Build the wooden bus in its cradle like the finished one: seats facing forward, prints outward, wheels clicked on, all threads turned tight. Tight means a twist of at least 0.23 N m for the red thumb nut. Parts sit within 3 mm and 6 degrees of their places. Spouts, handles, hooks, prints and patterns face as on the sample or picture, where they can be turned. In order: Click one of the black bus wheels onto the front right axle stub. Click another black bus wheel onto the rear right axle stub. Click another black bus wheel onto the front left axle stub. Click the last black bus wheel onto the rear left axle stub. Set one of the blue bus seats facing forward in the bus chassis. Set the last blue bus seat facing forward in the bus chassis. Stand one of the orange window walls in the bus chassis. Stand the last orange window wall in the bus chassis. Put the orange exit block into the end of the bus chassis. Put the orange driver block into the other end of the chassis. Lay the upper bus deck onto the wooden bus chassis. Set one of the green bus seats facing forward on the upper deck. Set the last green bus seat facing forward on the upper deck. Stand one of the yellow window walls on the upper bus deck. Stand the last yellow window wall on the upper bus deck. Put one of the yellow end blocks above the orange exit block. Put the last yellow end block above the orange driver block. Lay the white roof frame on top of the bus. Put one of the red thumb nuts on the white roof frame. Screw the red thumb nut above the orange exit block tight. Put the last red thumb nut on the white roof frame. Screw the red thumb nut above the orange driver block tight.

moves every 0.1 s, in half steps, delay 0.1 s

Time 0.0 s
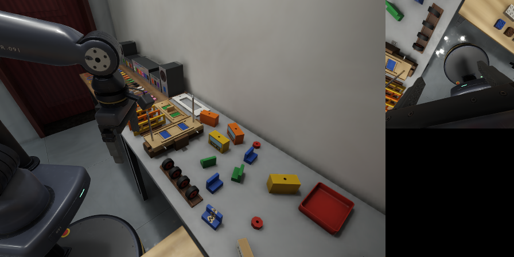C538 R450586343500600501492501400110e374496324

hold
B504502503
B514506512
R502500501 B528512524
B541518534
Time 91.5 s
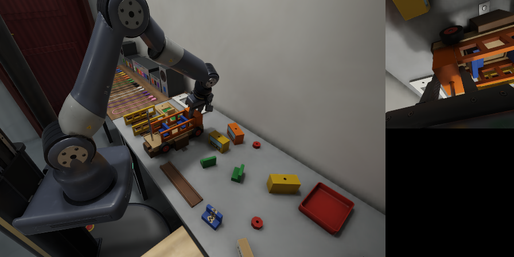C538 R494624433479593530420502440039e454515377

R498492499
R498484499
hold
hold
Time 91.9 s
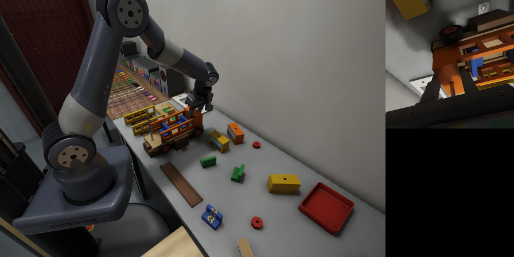C538 R494622433479593530420502440039e454515377

R499496497
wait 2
R499502497502502501500
R501506498503502502500
R499508497
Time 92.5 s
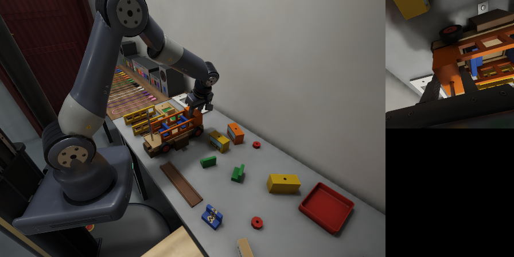C538 R494622433479593531420502441039e454515376

R499510497
hold
hold
R498496499
R498490499
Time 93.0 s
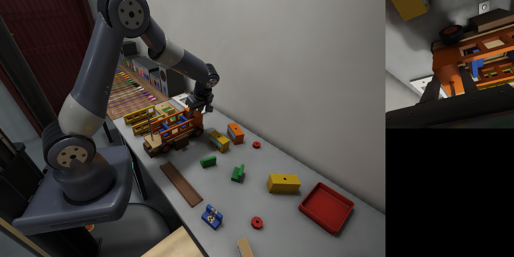C538 R494623433479592532419502441039e454515377

R499488497
R499492497
hold
R498496499502500501500
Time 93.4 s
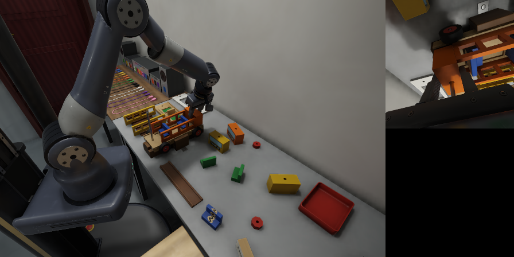C538 R494622433479592531419502441039e454515376

hold
R498500499503500502500
R497504501505500503500
R497508501
R497512501
R497512501
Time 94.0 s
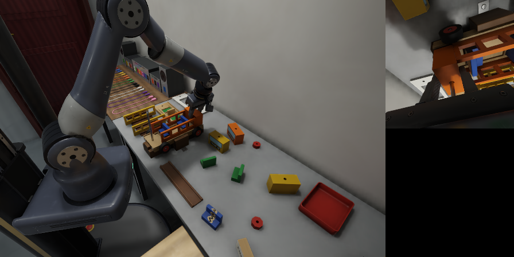C538 R494623433478592532419502441039e454515376

hold
hold
R498496499505500503500
R498490499508500505500
R497490501
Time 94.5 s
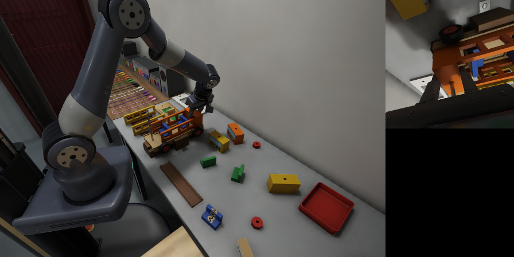C538 R494623433477592533420502441039e455515376

hold
hold
hold
R498496499500500500500
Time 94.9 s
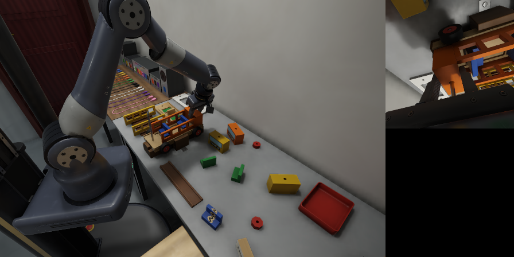C538 R494623433476591535420502441039e455515376

R498496499495500497500
R499498497493500496500
R499498497495500497500
R499502497497500498500
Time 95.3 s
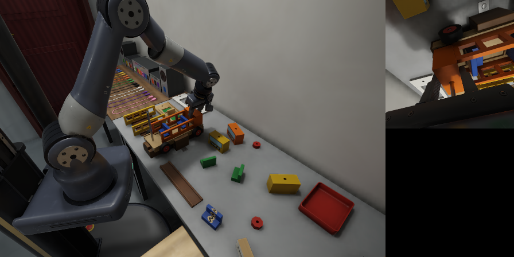C538 R494623433479593531420501441039e454515377

R499502497
R498502499
hold
hold
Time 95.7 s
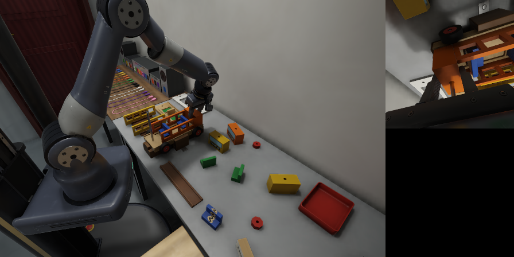C538 R494623433479593530420501440039e454515377

R501498498
R502498497
R502498494
hold
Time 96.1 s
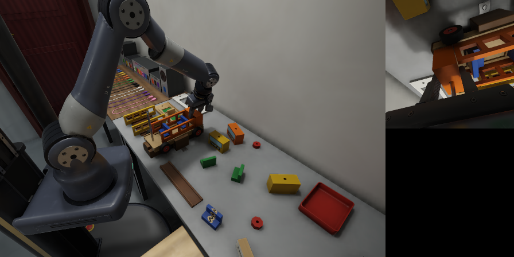C538 R494624433479593530420501440039e454515377

R497498498
hold
R498500499
hold
